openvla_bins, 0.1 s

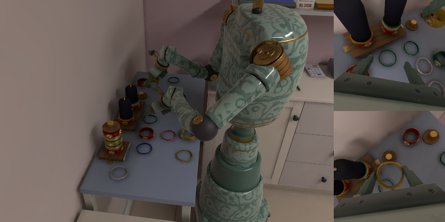R -81 -155 1547, -41 56 72, 53 -50 69, 73. L -60 -1 1410, -44 30 85, 77 -37 53, 85. Base. Camera 896, 0 -81 -58

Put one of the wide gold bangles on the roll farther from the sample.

121 122 116 129 131 131 152 142 124 133 127 140 136 197 128 128 128
